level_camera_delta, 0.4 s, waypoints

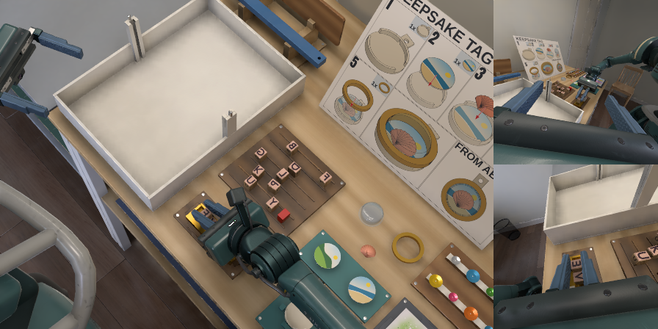R -55 1039 426, -56 57 60, 73 0 68, 19. L -288 848 574, 94 7 -34, -34 1 -94, 110. Base. Camera 1092, 2 89 45, 100 -2 0

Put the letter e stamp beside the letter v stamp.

R502506498500502499481 B500500500
